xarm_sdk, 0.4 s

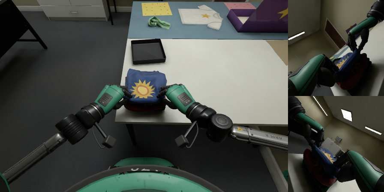R 380 -71 883, 49 34 -80, 66 46 59, 1, tips 16 38 124, 24 55 127, 5 53 127, -12 47 122, -28 49 109. L 380 65 883, 49 -34 -80, -66 45 -60, 1, tips 15 -36 124, 22 -54 127, 1 -51 127, -12 -47 122, -27 -49 110. Base. Head 0 51. Camera 121 0 1298, 54 0 -84, 0 -100 0
right.set_servo_cartesian([379.9, -71.2, 882.8, 143.5, 0.2, 124.9])
right.set_gripper_position(11)
right.move_thumb(15.7, 37.8, 124.4)
right.move_index(24.2, 54.8, 126.9)
right.move_middle(4.6, 53.2, 126.8)
right.move_ring(-12.4, 47.3, 122.1)
right.move_little(-28.0, 49.0, 109.2)
left.set_servo_cartesian([379.6, 65.0, 882.9, -143.3, 0.0, -124.4])
left.set_gripper_position(13)
left.move_thumb(15.4, -36.1, 124.5)
left.move_index(22.0, -53.8, 126.7)
left.move_middle(1.1, -51.4, 126.8)
left.move_ring(-12.5, -47.4, 122.0)
left.move_little(-27.2, -49.3, 109.6)
base.move(0.0, 0.0, 0.0)
head.move(0.0, 51.1)

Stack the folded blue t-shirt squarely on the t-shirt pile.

right.set_servo_cartesian([375.6, -71.1, 881.5, 143.1, 0.4, 125.4])
right.set_gripper_position(0)
right.move_thumb(19.0, 68.7, 109.1)
right.move_index(18.9, 33.7, 117.6)
right.move_middle(4.8, 41.5, 120.9)
right.move_ring(-12.4, 47.6, 122.0)
right.move_little(-27.8, 49.2, 109.2)
left.set_servo_cartesian([375.5, 65.7, 881.7, -142.7, -0.1, -124.4])
left.set_gripper_position(0)
left.move_thumb(18.9, -69.0, 108.8)
left.move_index(18.8, -31.0, 116.2)
left.move_middle(4.7, -40.2, 120.5)
left.move_ring(-12.5, -48.3, 122.0)
left.move_little(-27.5, -49.7, 109.6)
